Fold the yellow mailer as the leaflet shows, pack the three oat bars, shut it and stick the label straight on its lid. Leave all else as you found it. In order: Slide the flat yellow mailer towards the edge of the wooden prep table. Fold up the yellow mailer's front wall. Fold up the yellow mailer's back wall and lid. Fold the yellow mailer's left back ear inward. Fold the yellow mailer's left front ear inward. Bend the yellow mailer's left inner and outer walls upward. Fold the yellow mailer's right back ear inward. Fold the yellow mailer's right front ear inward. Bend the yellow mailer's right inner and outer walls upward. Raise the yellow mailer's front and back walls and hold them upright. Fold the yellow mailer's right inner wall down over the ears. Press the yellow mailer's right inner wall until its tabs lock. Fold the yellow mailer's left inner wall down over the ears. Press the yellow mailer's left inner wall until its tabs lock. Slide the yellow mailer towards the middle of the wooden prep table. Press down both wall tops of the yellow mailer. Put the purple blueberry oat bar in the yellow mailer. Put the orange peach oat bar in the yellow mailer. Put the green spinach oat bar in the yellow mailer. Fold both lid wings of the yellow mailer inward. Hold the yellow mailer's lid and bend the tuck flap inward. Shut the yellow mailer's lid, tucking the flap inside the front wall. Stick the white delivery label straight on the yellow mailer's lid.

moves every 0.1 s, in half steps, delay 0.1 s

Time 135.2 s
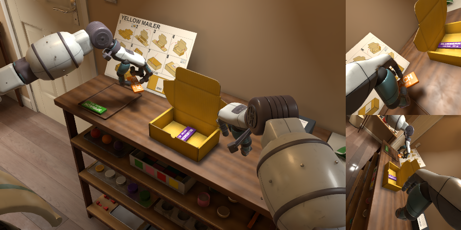C537 R548649422521594527454485588061t521517654i530599655m506599655e560621275 L468671527500600504404501471020t524470634i526416636m509444579e347644466

L549504411500556500500e526506500
L551504413500556500500e532504501
L554504416500552500500e543506499
L560508418500546500500e553508498
L567508424498542500500
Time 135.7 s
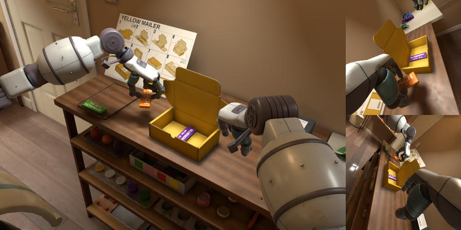C537 R548649422521594527454485588061t521517654i530599655m506599655e560621275 L482671504502600506402501519020t524470634i526416636m509444579e356645466

L574510429498536500500
L581508436500530500500
L585510439500524500500
L585512439500522500500
L587510439502522500500
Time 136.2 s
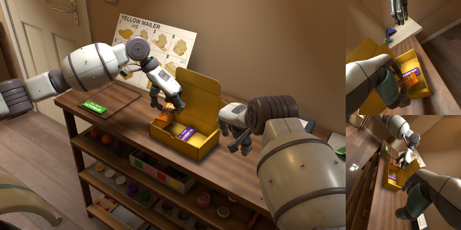C537 R548649422521594527454485588061t521517654i530599655m506599655e560621275 L503674486503600505411501545020t524470634i526416636m509444579e377647464

L582506444502520500500e579490488
L550504466500514500500
L516502488
hold
hold
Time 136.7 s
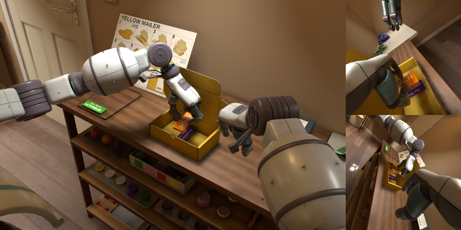C537 R548649422521594527454485588061t521517654i530599655m506599655e560621275 L515675478503600505416500555020t524470634i526416636m509444579e389646462

hold
hold
L502532500
L502562502
L501568504
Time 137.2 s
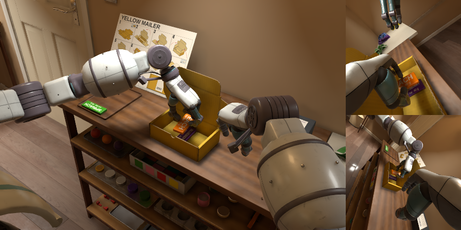C537 R548649421521594527454485588061t521517654i530599655m506599655e560621275 L515682478504600505416500554020t524470634i526416636m509444579e388649460

L503550505
L503538505
L501530504t500498499i500504498
L502518502t500499500i500501500
L502508502t500501500i500499500
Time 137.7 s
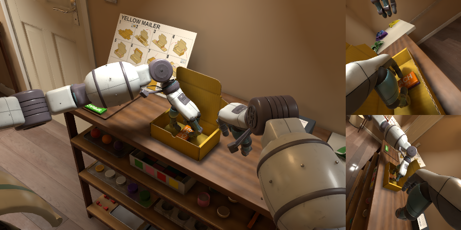C537 R548649422521594527454485588061t521517654i530599655m506599655e560621275 L515691479504600505416501554020t525470634i526416635m509444579e389652458

L500508502502500500500
L500504500t500502500
L500490500i500498500
L500472500t500504500i500496500
L498442498t500506501i499492500m500501504
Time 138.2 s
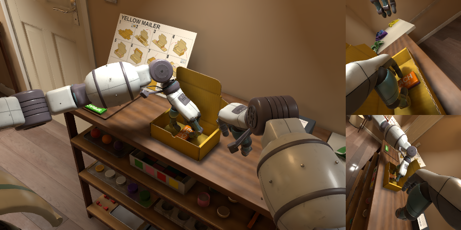C537 R548649422521594527454485588061t521517654i530599655m506599655e560621275 L516689479504600506416500554024t524472634i526413636m509444579e389652459

L494422497t500504500i499494500m500500507e495466517
L485422504500498500500m500500507e487466520
L471436514498496500500t500500499m500500507e477474519
L453456527498494500500i500500499m500501506
L437468540498490500500m500501506
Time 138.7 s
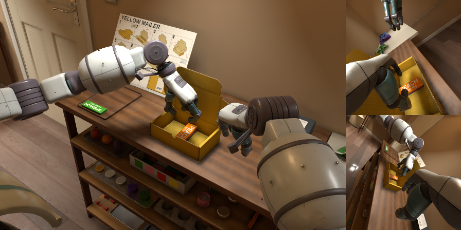C537 R548649421521594527454485588061t521517654i530599655m506599655e560621275 L509672482504600506415500552030t524476633i525407636m509445589e384645463

L421486548498488500500
L412494555500488500500
L408498558500486500500
L410500556498484500500e416498507
L413502551498478500500e413496502
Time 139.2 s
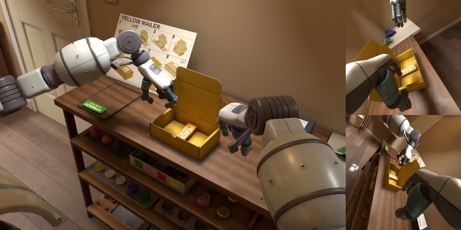C537 R548649422521594527454485588061t521517654i530599655m506599655e560621275 L487669496504600506409501541030t524476633i525407635m509446593e363645466

L413504547498468500500
L414504541498460500500
L415506537498454502500
L418508533498448502500
L420508532498444500500
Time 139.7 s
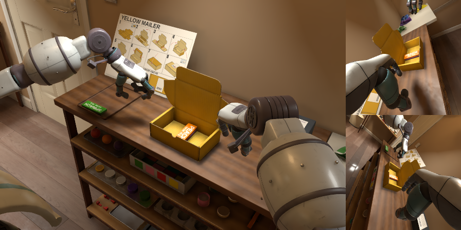C537 R548649422521594527454485588061t521517654i530599655m506599655e560621275 L464671507502600505400501503030t524476633i525407635m509446593e338645464

L420510530498444500500
L418508529498444500500
L418508531498444500500
L420508532498444500500
L420510532498442500500e436484482
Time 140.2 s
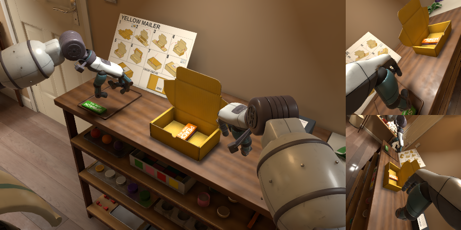C537 R548649422521594527454485588061t521517654i530599655m506599655e560621275 L442673516500600503412502452030t524476633i525407635m509446593e317644458

L418510531498442502500
L418508531498444502500
L425506528498448500500
L452506519498466500500
hold
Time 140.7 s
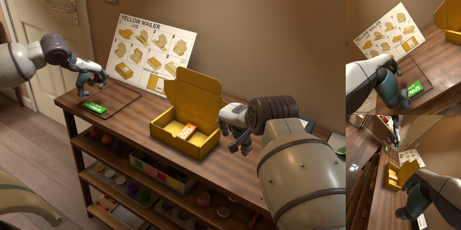C537 R548649422521594527454485588061t521517654i530599655m506599655e560621275 L423675523500600500443500418030t524476633i525407635m509446593e304641454

hold
hold
L500532500
L500562500
L500568498
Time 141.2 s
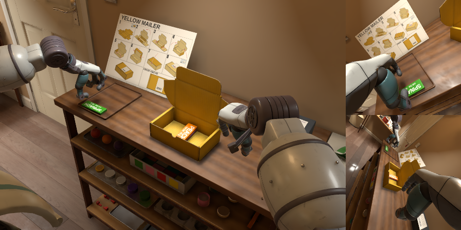C537 R548649421521594527454485588061t521517654i530599655m506599655e560621275 L423682523500600500444500417030t524476633i525407635m509446593e304643453

L502554500
L502544500
L500536498
L498524500
L500516500
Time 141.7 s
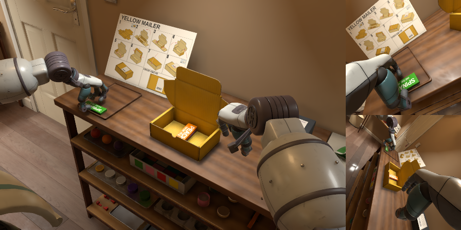C537 R548649422521594527454485588061t521517654i530599655m506599655e560621275 L423693523500600500444500417030t524476633i525407635m509446593e305647451

L500508500
L500504500
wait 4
L498500500
hold
hold
hold
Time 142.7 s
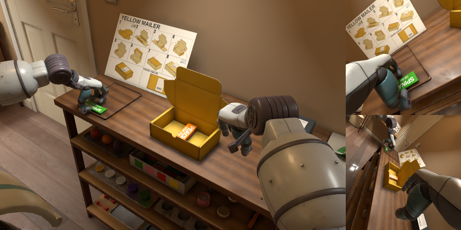C537 R548649422521594527454485588061t521517654i530599655m506599655e560621275 L423694523500600500444500417030t524476633i525407635m509446593e304647450

Lt500497500i500504500
Lt500495500i500505500
hold
Lt500496500i501505500
Lt500497500i501505501
hold
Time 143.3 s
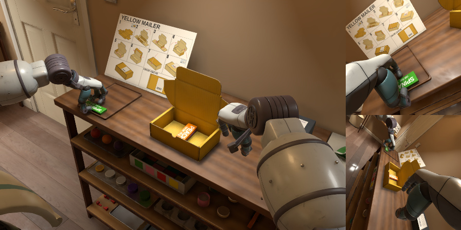C537 R548649422521594527454485588061t521517654i530599655m506599655e560621275 L423694523500600500444500417020t524471633i526415635m509446593e304647450

Lt499497500i500505500
Lt500501499i500501499
Lt500499499i500503499m500500498
Lt501497498i501504498m500501496
hold
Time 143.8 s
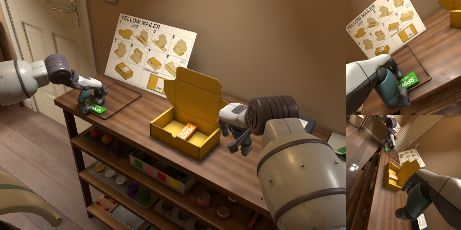C537 R548649422521594527454485588061t521517654i530599655m506599655e560621275 L423694523500600500444500417019t524471633i526416635m509446591e304647450

Lt500496499i501505499m500500496
Lm500500496
Lm500500496
Lm500500496
L500494500
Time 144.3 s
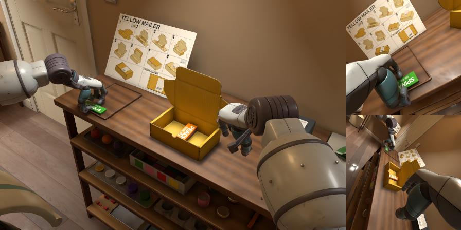C537 R548649422521594527454485588061t521517654i530599655m506599655e560621275 L423694523500600500444500417019t525470634i526416636m509446585e304647451

L500482500m500500496e499486506
L502468500
L502462498m500500497
L509452493m500499498
L518436489
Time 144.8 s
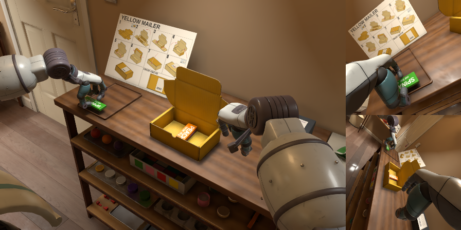C537 R548649422521594527454485588061t521517654i530599655m506599655e560621275 L423685523500600500444500417019t525470634i526416636m509446580e304644452

L531428483500504500500
L542430476500512502500m500499499
L557446473500524502500
L571470473502538500500
L579492472502548500500
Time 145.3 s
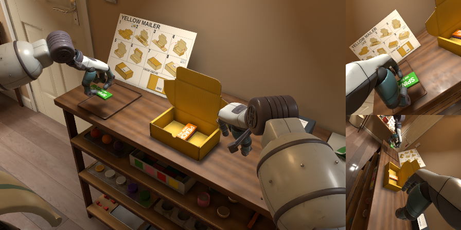C537 R548649421521594527454485588061t521517654i530599655m506599655e560621275 L436670516499600501430500428019t525470634i526416636m509444579e313643457

L583500473502554500500
L586502471502556500500e562506520
L586504471502558498500e566504521
L585502473500558498500
L585504473500556500500
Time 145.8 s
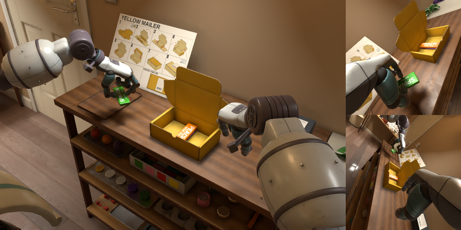C537 R548649422521594527454485588061t521517654i530599655m506599655e560621275 L459671509500600504404501473019t525470634i526416636m509444579e331645463

L588504472502554500500
L588504470502554498500
L587504465502552498500
L585506461502546500500
L586506455502538500500
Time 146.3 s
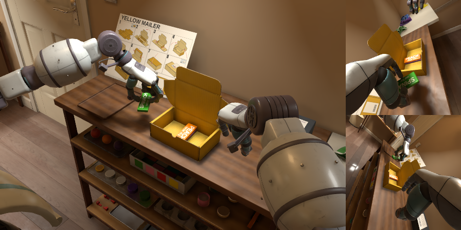C537 R548649422521594527454485588061t521517654i530599655m506599655e560621275 L482672500502600505402501521019t525470634i526416636m509444579e356646465

L587508449502532500500
L588510443502528500500e586498496
L589508439500526500500e584496493
L587510439500524500500e585496489
L587512439502524498500
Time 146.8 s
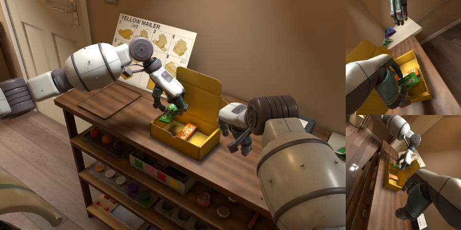C537 R548649422521594527454485588061t521517654i530599655m506599655e560621275 L506675485503600505412500547019t525470634i526416636m509444579e380646464

L568508452502518498500
L534504477500508500500
hold
hold
hold
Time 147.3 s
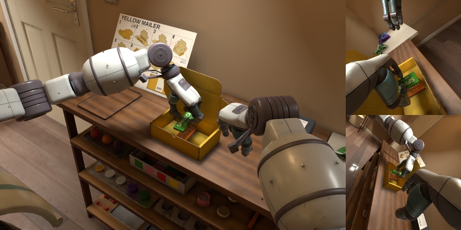C537 R548649422521594527454485588061t521517654i530599655m506599655e560621275 L515676478503600506416500554019t525470634i526416636m509444579e389646462

hold
hold
L502500498
hold
hold
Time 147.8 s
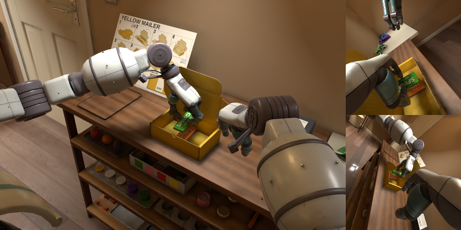C537 R548649422521594527454485588061t521517654i530599655m506599655e560621275 L515676478504600505416500554019t525470634i526416636m509444579e389646462

hold
L500528502
L501556504
L503560505
L505540505t500497499i501504498
L503528505t500499499i500501499
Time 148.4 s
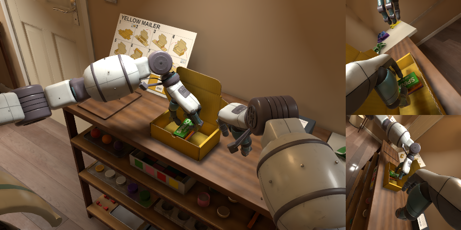C537 R548649422521594527454485588061t521517654i530599655m506599655e560621275 L516685479504600505416500554019t525470634i526416636m509444579e389650459

L502520502t500501500i500499500
L500512502
L500508502t500502500
Lt500502500i500498500
L500498500t500504500i499496500
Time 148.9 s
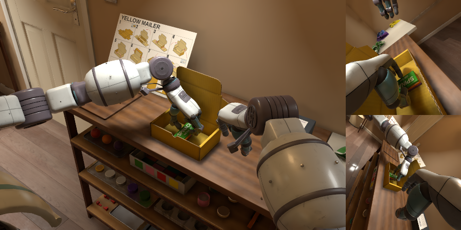C537 R548649421521594527454485588061t521517654i530599655m506599655e560621275 L516689480504600505416500554022t525471634i526415636m509444579e390651459

L500476498t500507501i499491500m500501504
L498450498m500500507
L492430497t499502500i499496500m500500507e493468517
L486420498t500499499i500500499m500500508
L471422505i500501499m500500506
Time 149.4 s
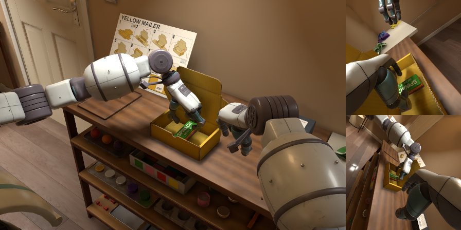C537 R548649422521594527454485588061t521517654i530599655m506599655e560621275 L515678479504600506416500554032t524478634i525406636m509445586e388646462

L454428511m500501506
L434436520
L419442525
L411446526
L417450525e432478517
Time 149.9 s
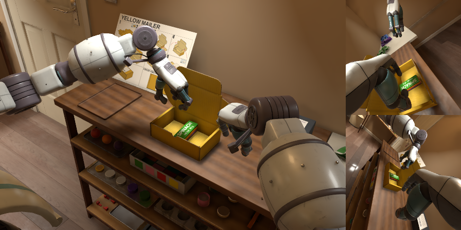C537 R548649422521594527454485588061t521517654i530599655m506599655e560621275 L499660484504600506416500554030t524477634i525407635m509446593e374641467

L449470516
L483490507
hold
hold
L500500500
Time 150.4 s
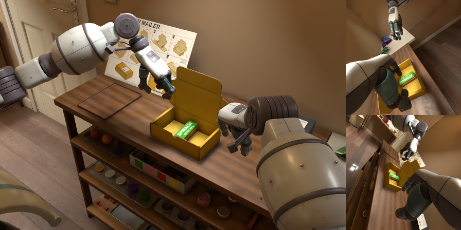C537 R548649422521594527454485588061t521517654i530599655m506599655e560621275 L490655486504600506416500554030t524477634i525407635m509446593e368639468

Lt500502504i499496506m499500505
Lt500511514i500485516m498497524
Lt501524519i502472518m497471550
Lt498530514i504473512m498433554
Lt499526505i506480503m499436536
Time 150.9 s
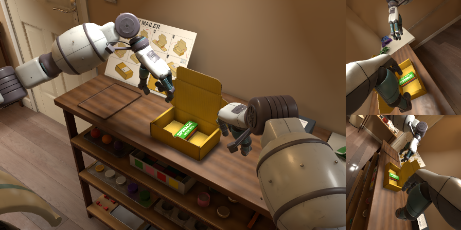C537 R548649422521594527454485588061t521517654i530599655m506599655e560621275 L490654486504600506416500554065t525493651i525384653m507433632e368639468

Lt497514499m500457511
Lt498506499i502497499m500480500
Lm500489499
Lm500493500
hold
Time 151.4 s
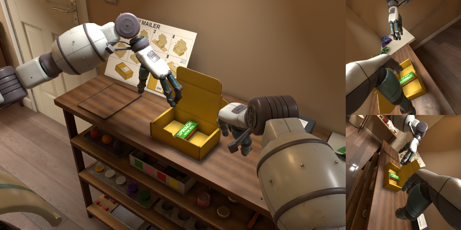C537 R548649422521594527454485588061t521517654i530599655m506599655e560621275 L490654486504600506416500554119t521514652i530373655m506371654e368638468

hold
R497498516500486498500t500497500i500502500m500502500 L501496506505512495500t500492501i500502500m500505500
R495498532501472494500t500495500i500504500m500504500 L502492512508526489500t500489501i500505500m500508500
R493498541501466492500 L503490517510530487500t500487501i500508500m500511500
R493500543501466492500 L505492519510530487500t500489500i500505498m500511500
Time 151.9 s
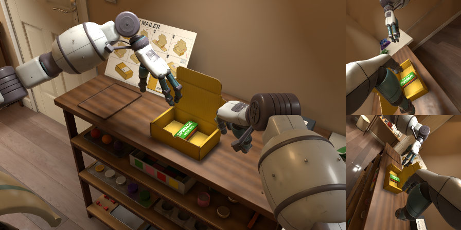C537 R547649426520593530442486581067t521514654i530602655m506602655e561623282 L490653488510599509423502564106t522505653i529381657m506376654e370638468

R491498541501466494500 L505490517510530487500t500489500m500511500
R494496539503468494500 L506488513508530489500t500489500i500503499m500511500
R493496541503468494500 L506488513510530489500t500493500i500506500m500511500
R493496543501466492500 L508490515510530487500t500495500i500509500m500505500
R491496545501466492500 L508490515510530487500i500509500m500505500
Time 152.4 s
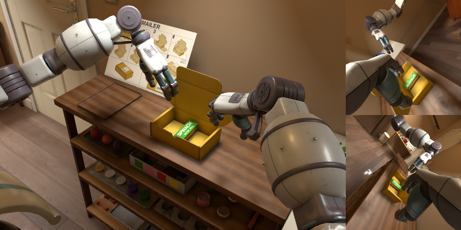C537 R545648437515592538420489558070t521513654i530603655m506603655e561627298 L492650492524596513444503583079t522490653i529389655m506393654e374637468

R490496547501468492500e495500570 L508488515510530489500t500497500i501500500m500501500
R490496547501468494500e494494574 L508488513510530489500t499500500i500501500
R490496547501468494500 L510486514510530487500t500501500
R490496547501468492500 L510488514510530489500t500497500i500504500m500502500
R490496549501468492500 L508488511509526491500t500499500i500501500m500501500
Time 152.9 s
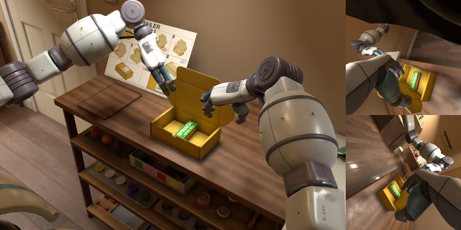C537 R542647450508590542405494530070t521513654i530603655m506603655e558627318 L495647496539591512470500595074t521488653i530394655m506395655e380634469

R488496549501466492500 L507492505505516493500
R486496548501466492500 L502498502t500501500i500501500m500501500
R486492550501468492500
R486494546501470492500
R491498529501482494500
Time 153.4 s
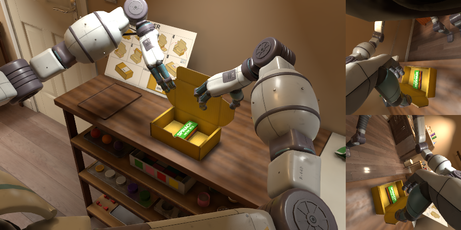C537 R539646463500589545400500499070t521513654i530603655m506603655e552624340 L497645497544589511480498598071t521487653i530396655m506396655e381633469

R496500510
hold
hold
hold
hold
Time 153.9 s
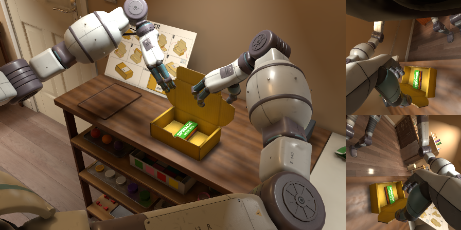C537 R538645466499589546400502494070t521513654i530603655m506603655e552624341 L497645497544589511480498598071t521487653i530396655m506397655e381633469

R500502502 L497502504
hold
hold
hold
R517506523500498500500 L517506523500502502500
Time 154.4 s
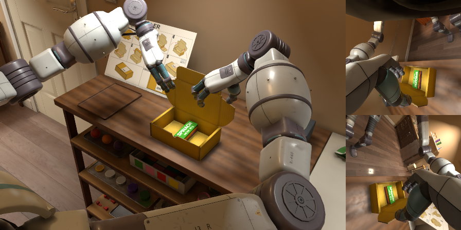C537 R538646466499589545400502494070t521513654i530603655m506603655e552624341 L496645498544589511480498598071t521487653i530396655m506397655e381633469

R531514544500496502500e482480552 L529514543i500501500
R531528546e478488547 L532526542
R522538530t500501500i500499500m500499500e485502528 L520540529500500500500t500499500m500501500
R508546513502502500500 L510546512498496498500t500497500i500502500
R502546502504506503500t500502500m500498500 L502548502499494496500t500499500i500501500
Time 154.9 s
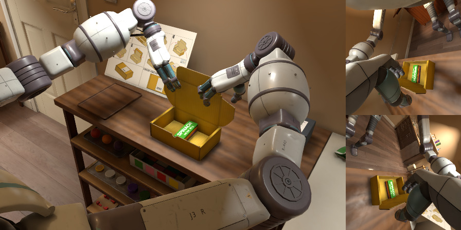C537 R544652474497589545400501492069t521513654i530603655m506603655e548623350 L502652506543590509481499598070t521487653i530397655m506397655e390631467

R496544497504512503500t500502500m500499500 L498542498501488494500t500498500i500501500e472532498
R496536497504518501500t500508499i500495499m500497499 L498534498501482494500t500495500i500503500m500503500
R494522497506524501500t500502500i500497500m500497500 L497522495501476494500t500497500
R492510497506530501500t500498500i500495500m500495500 L498512489501470494500i500501500m500501500
R491504494506534501500t501504500m500499500 L498502488501466494500t500495500i500504500m500502500
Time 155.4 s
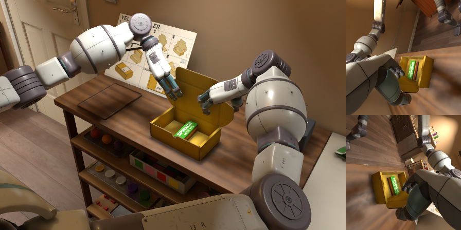C537 R543661474503588548400499508061t521517653i530599655m506600654e550631341 L502661505545588516465500594063t521483653i530400655m506400655e380640466

R489500492506534499500t501513498i500493499m500498499 L498500488501466494500t500493500i500505500m500503500
R489500492506532501500t502524497i500488499m500495499 L496500487501468496500
R487500494504532501500t502524496i500487498m500493499e515502458 L496500485501470496500t501494499i500504499m499504499
R485500493502532500500t502521496i500488498m500490499 L498500486500470498500t501494499i500503499m499505499
R485500495502532502500t501512498m499489499 L501500484500468498500i500503499
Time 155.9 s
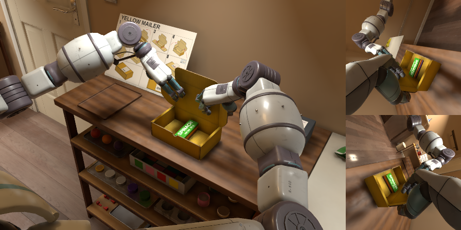C537 R541662473519586548408499538036t521534651i530585653m507596654e553633330 L501661502541586530439501579053t521477653i530406654m506402654e369647465

R482500497502532502500t501504499i500498500 L501500482498468498500t500495500i500502500m500504500e470510499
R484500497502532502500t501501501m499492500 L503500482498468498500i500502500m500503500
R484498499499532504500t502499501i500502501 L504498486498470500500t501496500i500502500m500503500
R484498501499530504500t502502500i500500501m500496500 L507500485496470499500t501495500i500503500m500503500
R485500504499528504500t503507499i500498500m500497500 L508500487496472499500m500503500
